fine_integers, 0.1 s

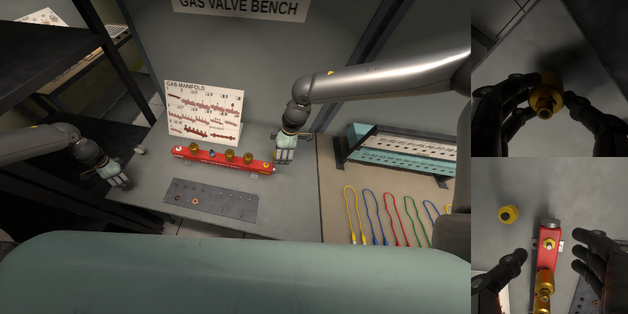R 517 -165 178, -1 1 -100, -100 -2 1, 56, tips 0 -37 145, 23 36 147, 0 36 147, -23 36 147. L 427 540 61, 1 -1 -100, 81 58 0, 37, tips 0 24 144, 23 -19 145, 0 -30 147, -23 -18 145. Base. Head 2 57. Camera 126 6 749, 54 2 -84, 4 -100 0
51709,-16490,17784,22387,-22028,-222,5568,0,-3706,14498,2303,3604,14658,0,3631,14705,-2303,3560,14673,42677,54015,6115,14354,27827,-57,3700,0,2445,14399,2303,-1862,14500,0,-3025,14704,-2303,-1807,14485,0,0,0,435,9954

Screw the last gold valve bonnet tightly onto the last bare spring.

51664,-16522,17795,22390,-22030,-224,5575,0,-3821,14495,2303,3604,14604,0,3651,14703,-2303,3593,14677,43683,51248,10059,14332,27854,-48,2246,0,-229,13208,2303,-843,14133,0,-439,13906,-2303,-737,14086,-1,-6,2,435,9951
